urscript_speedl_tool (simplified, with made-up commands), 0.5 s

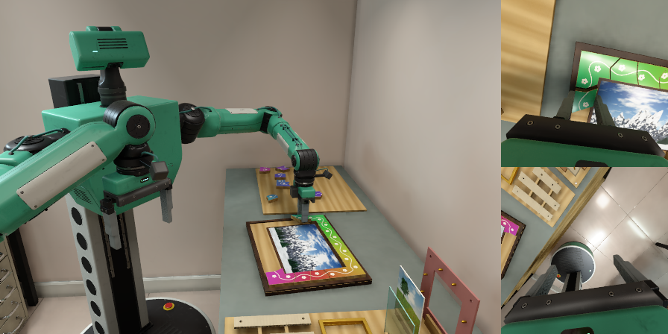R -214 346 605, -1 100 -1, -60 -1 -80, 110. L 175 598 1120, -1 100 0, 15 0 -99, 38. Base. Camera 638, -1 35 94, 100 1 0

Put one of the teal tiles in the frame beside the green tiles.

right: speedl(in_tool([0.000, 0.000, 0.000, 0.00, 0.00, 0.00]), a=5)
right: rq_move(0)
left: speedl(in_tool([0.005, 0.000, 0.017, 0.00, 0.00, 0.00]), a=5)
left: rq_move(190)
set_base([0.000, 0.000, 0.000])
